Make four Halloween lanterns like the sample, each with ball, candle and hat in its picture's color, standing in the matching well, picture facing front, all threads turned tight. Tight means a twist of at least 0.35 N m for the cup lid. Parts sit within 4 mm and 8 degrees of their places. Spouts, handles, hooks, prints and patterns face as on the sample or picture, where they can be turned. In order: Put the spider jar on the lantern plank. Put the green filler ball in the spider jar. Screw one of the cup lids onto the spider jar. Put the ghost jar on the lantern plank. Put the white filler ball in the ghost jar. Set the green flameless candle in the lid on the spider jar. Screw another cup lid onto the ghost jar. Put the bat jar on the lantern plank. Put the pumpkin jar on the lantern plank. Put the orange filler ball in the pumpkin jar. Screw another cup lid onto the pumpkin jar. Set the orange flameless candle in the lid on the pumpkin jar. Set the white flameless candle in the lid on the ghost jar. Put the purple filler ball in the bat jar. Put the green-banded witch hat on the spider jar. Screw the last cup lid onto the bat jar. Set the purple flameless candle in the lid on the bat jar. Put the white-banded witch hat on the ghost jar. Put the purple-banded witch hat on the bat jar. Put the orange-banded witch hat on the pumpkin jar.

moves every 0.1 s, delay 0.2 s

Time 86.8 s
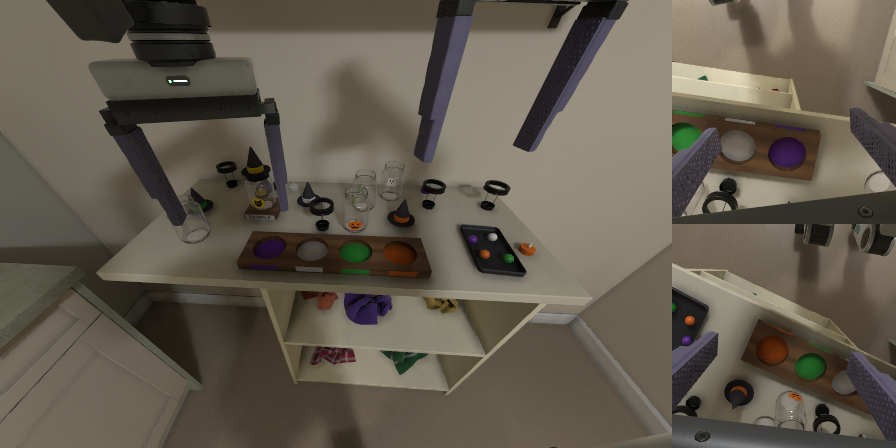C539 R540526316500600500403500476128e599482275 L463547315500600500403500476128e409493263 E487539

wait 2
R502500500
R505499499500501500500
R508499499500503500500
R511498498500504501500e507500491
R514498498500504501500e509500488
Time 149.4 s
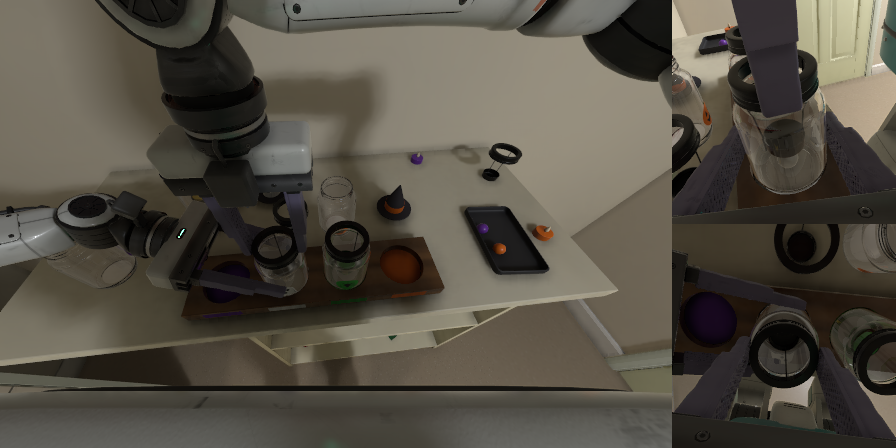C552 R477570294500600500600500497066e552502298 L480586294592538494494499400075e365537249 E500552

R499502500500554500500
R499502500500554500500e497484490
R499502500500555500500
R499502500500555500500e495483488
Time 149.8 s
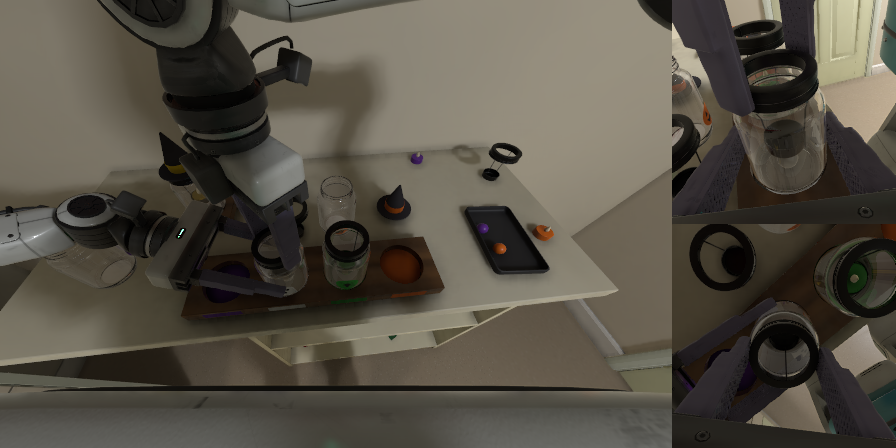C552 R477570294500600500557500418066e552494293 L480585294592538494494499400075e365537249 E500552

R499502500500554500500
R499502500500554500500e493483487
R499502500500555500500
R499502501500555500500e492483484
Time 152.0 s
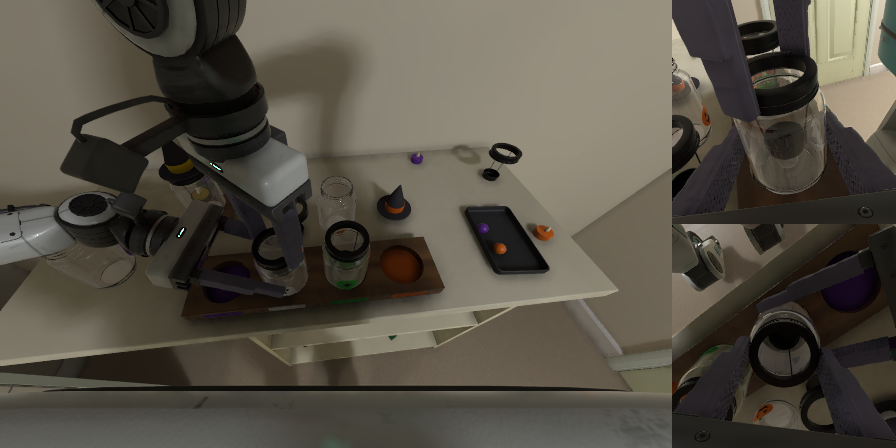C552 R477571294500600500420500561066e547478280 L480585294592538493493499400075e365537250 E500552

R498501499500526501500
R498501500500525501500
R499501501500519500500
R499500501500509500505
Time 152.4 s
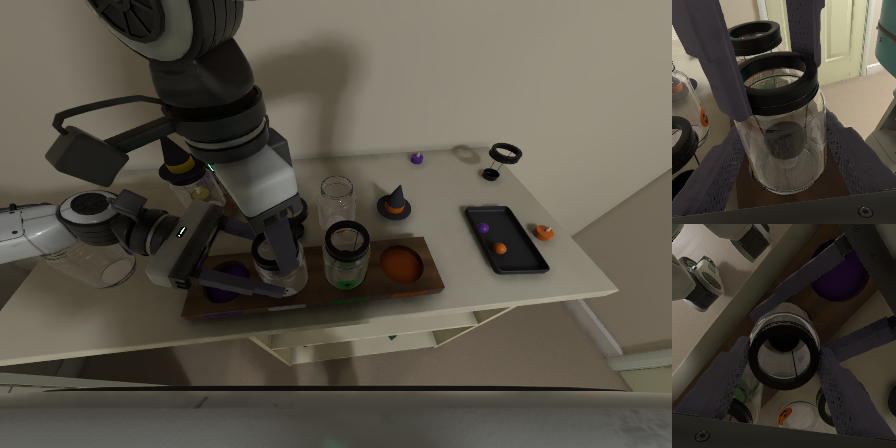C552 R477571294500600500444500583067e546478279 L480585294592538492491499400075e366537250 E500552

hold
hold
hold
hold
hold
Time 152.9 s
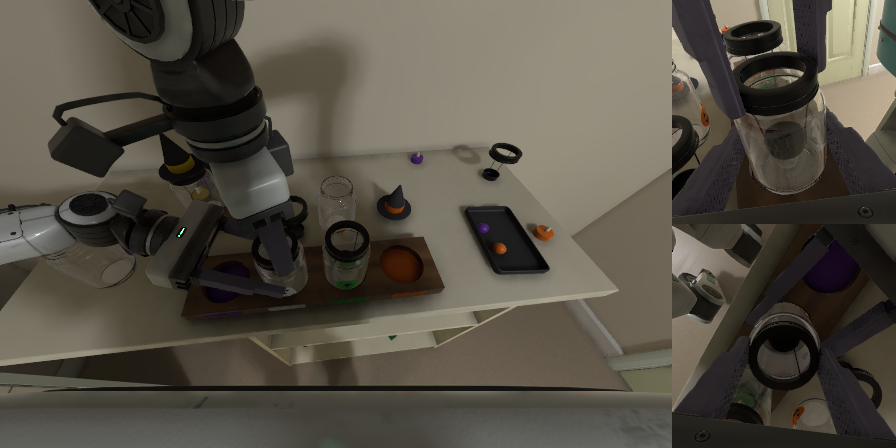C552 R477571294500600500449500586066e545478279 L480585294592538493493499400075e365537250 E500552

R499500500500502500510 L500500501501498500518
R499500500500502500509
L500500500500499500500
hold
hold
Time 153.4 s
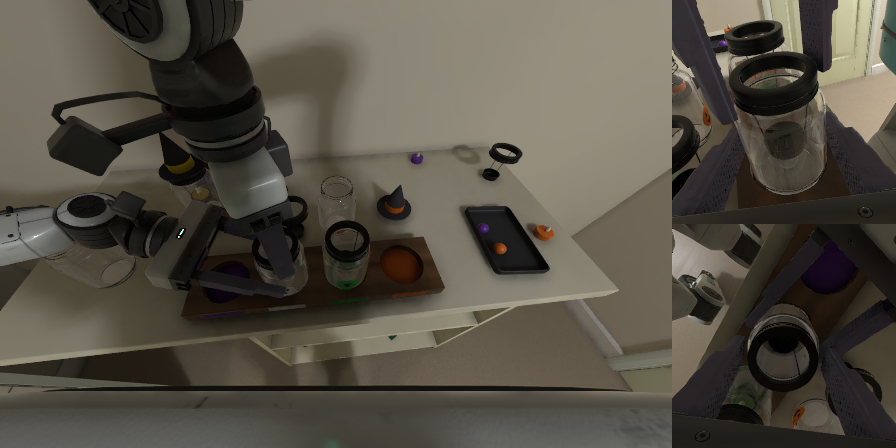C552 R477571294500600500450501587076e545477278 L480585294593538494494500400093e365537249 E500552

hold
R500495500 L495498501
R500487501501499501500 L486495501
R503478505501499501519 L473490502501500501500
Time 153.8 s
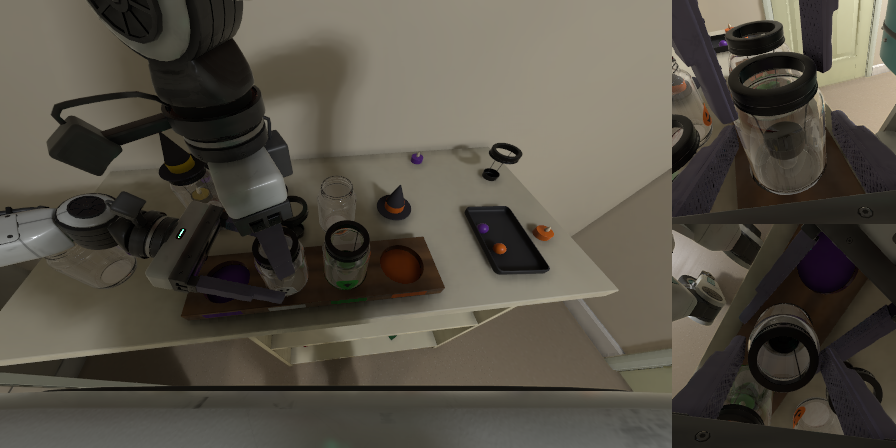C552 R477571294500600500451500587075e545477278 L479585294593538495494500400093e365537248 E500552

R510472513500499500500 L461486503501500504500
R516477524500498500500 L453485504501501509500
R523492534500497500500 L448487504501501517500
R527502539500497499500e517510513 L446489504502500523500
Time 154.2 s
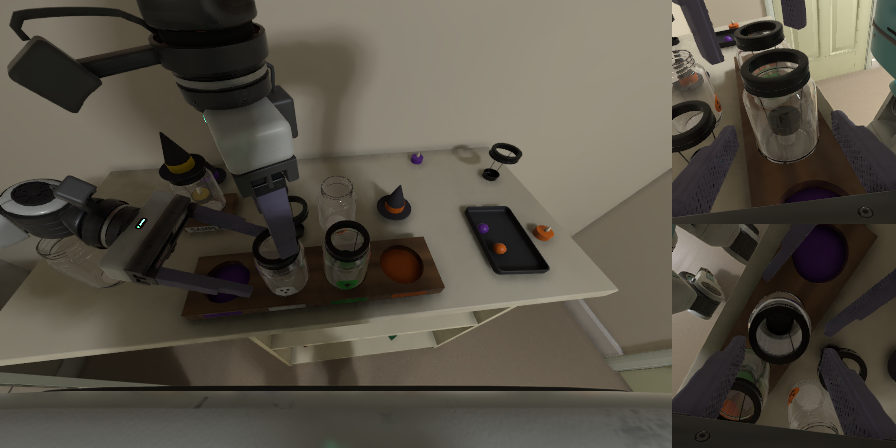C552 R480560300499600501449499586094e551476279 L463579295590544495494501400093e363535237 E500552

R528505540500497499500e515511512 L444491504502500527500
R527506539500496500500e515512512 L442491504502500529500
R526509538500496500500e514513513 L442490504502500529500
R522509532e510512511 L442489504502500529500
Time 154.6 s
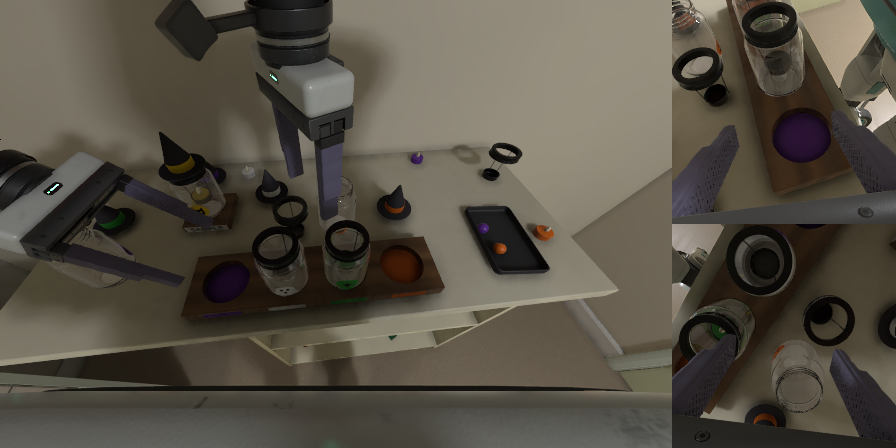C552 R492562318499600500444500583094e559481284 L438575296567574497494501400093e362534231 E500552

R516508523501498500500e506508507 L441488504502500529500
R509505514e503505504 L441487504502500529500
L442486504502501529500
L449487504502501525500
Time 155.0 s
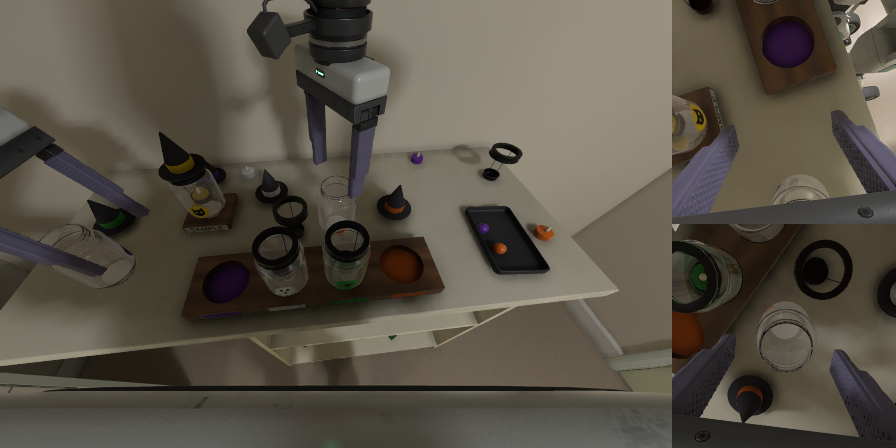C552 R499565328499600500441500581094e562485288 L416570297535594499494502400093e362532233 E500552

L462490503501500519500
L477494502501500512500
L491497501500500506500
R500500500
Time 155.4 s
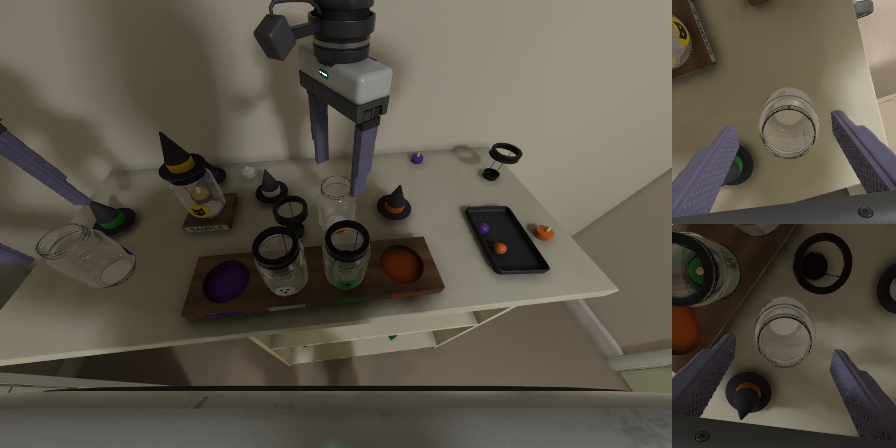C552 R500565329499600501441499581094e562485288 L395565299502600502493502400093e363529237 E500552

hold
hold
hold
R498512499499500499500 L498513499
R497525499 L496526498499500500500
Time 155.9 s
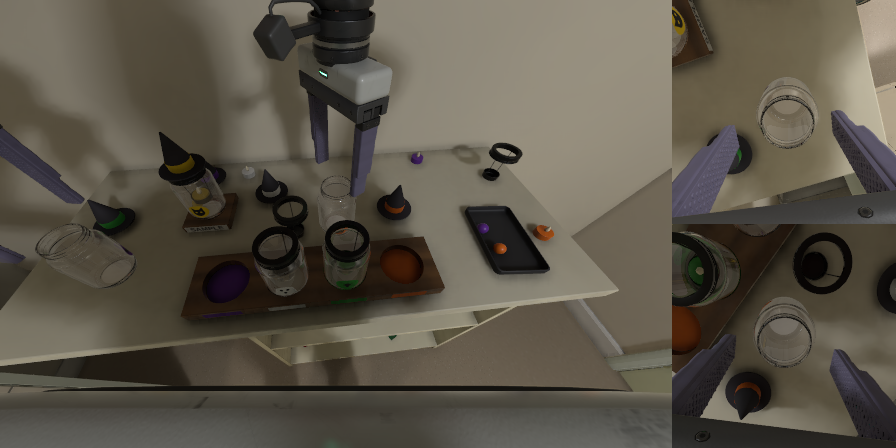C552 R500565329499600501441499581094e562485288 L395565299500600501493501400093e363529237 E500552

R498537499 L496537498
R500542500 L499542500
R500534500e496510507 L500534500
R500521500500500500460 L500521500500501500460
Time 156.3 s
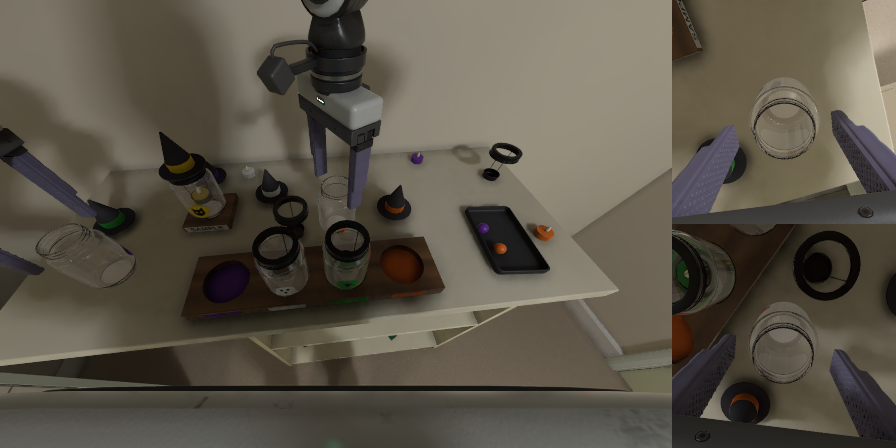C552 R499575328500600500441501581094e561489291 L394575298500600500493500400093e362531234 E500552

R500509500500500500460 L500510500500501499460
R500503500500500500460 L500503500500500500460
R500500500
L500499500500500500460
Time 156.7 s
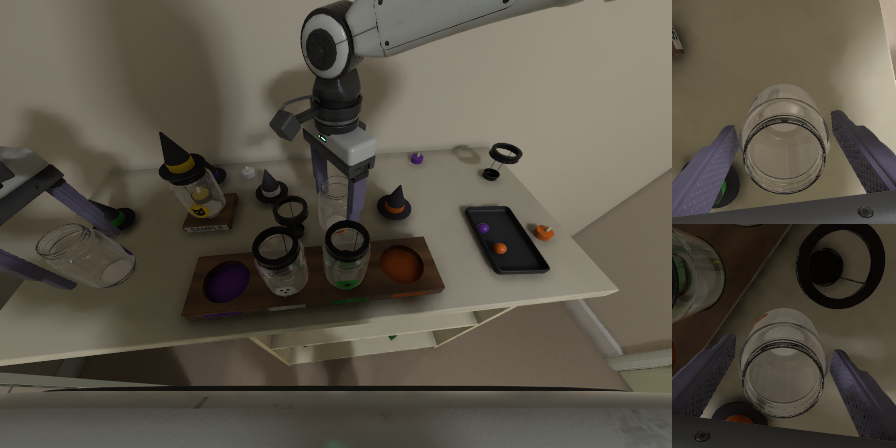C552 R499586328500600499441501581094e560493293 L394586298500600500492500400093e362533231 E500552

R500500500500500500460 L500499500500500500490
R500498500500500500490 L500498500500500500490
R500491500500500500490 L500490500500500500490
R500480500500500500490 L502479500500501500500
